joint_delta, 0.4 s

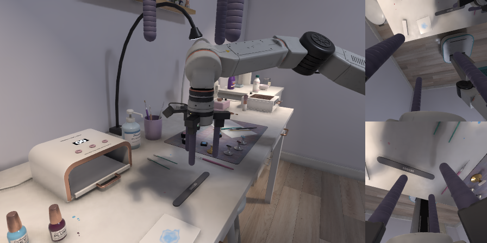R joints 114 -17 67 53 97 99 -36, 597 228 75, 0 -1 -100, 93 -38 0, 80. L joints 159 -16 -54 84 65 -117 -9, 495 445 372, 0 0 -100, 0 -100 0, 116. Torso joints 515. Camera 349 713 349, 50 -80 -31, -84 -54 3

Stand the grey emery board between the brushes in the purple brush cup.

R468485489483493476590500
